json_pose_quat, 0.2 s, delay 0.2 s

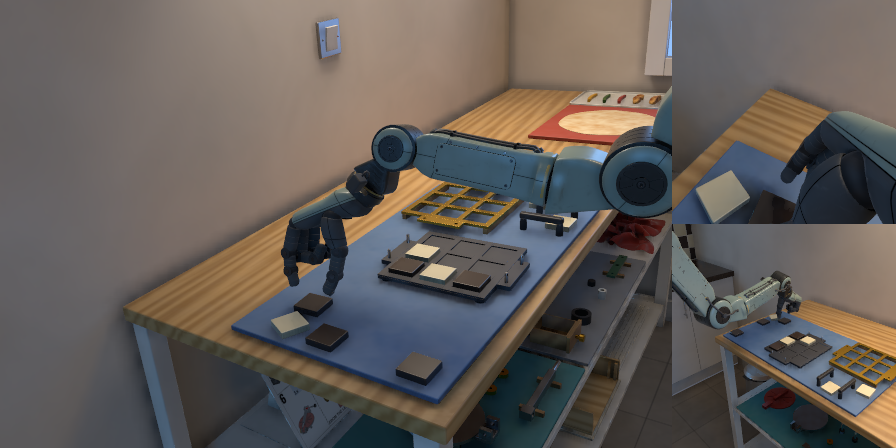R 735 186 64, -2 34 -94, 100 6 0, 31, tips 19 22 149, 20 91 150, 8 53 89, -13 48 80. Camera 101 884 559, 58 -71 -39, -79 -60 -9
{"arm": {"position": [0.735, 0.186, 0.064], "rotation": [0.125, -0.674, -0.718, -0.121], "gripper": 0.031, "thumb": [0.019, 0.022, 0.149], "index": [0.020, 0.091, 0.150], "middle": [0.008, 0.053, 0.089], "ring": [-0.013, 0.048, 0.080]}}

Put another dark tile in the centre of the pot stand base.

{"arm": {"position": [0.735, 0.187, 0.042], "gripper": 0.037, "thumb": [0.019, 0.018, 0.149], "index": [0.020, 0.095, 0.150]}}
